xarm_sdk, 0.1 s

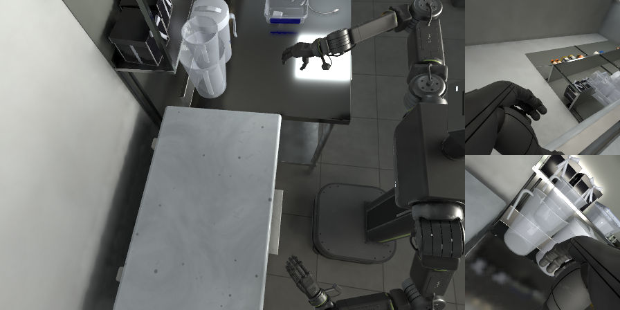R 464 -406 1098, 26 -4 -96, 95 -17 26, 59, tips 12 3 104, 18 75 105, 3 75 105, -10 76 102, -24 78 91. L 395 308 938, 66 -66 -34, -24 24 -94, 50, tips 13 -8 104, 18 -70 105, 4 -71 106, -10 -71 102, -23 -72 92. Camera 494 359 2041, 15 -36 -92, -98 -14 -10
right.set_servo_cartesian([463.5, -406.0, 1097.5, 164.8, -0.1, 80.1])
right.set_gripper_position(627)
right.move_thumb(12.4, 3.1, 104.4)
right.move_index(17.9, 75.2, 105.1)
right.move_middle(3.4, 75.2, 104.8)
right.move_ring(-10.3, 76.1, 102.1)
right.move_little(-23.5, 77.6, 90.8)
left.set_servo_cartesian([395.0, 308.0, 938.1, -110.2, 0.1, -134.9])
left.set_gripper_position(528)
left.move_thumb(12.6, -7.8, 104.4)
left.move_index(17.5, -70.4, 105.2)
left.move_middle(3.6, -70.6, 105.6)
left.move_ring(-10.5, -70.7, 102.1)
left.move_little(-22.9, -71.9, 92.2)

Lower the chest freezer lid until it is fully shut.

right.set_servo_cartesian([463.8, -406.1, 1097.2, 164.8, -0.1, 80.1])
right.move_thumb(12.5, 3.3, 104.4)
right.move_index(17.8, 75.3, 105.1)
right.move_middle(3.4, 75.3, 104.8)
right.move_ring(-10.3, 75.5, 102.1)
right.move_little(-23.1, 77.5, 90.8)
left.set_servo_cartesian([388.0, 313.8, 940.7, -110.0, 0.0, -135.1])
left.set_gripper_position(529)
left.move_thumb(12.6, -7.7, 104.4)
left.move_index(17.5, -70.6, 105.2)
left.move_middle(3.6, -70.7, 105.6)
left.move_ring(-10.4, -70.8, 102.1)
left.move_little(-23.0, -72.6, 92.2)
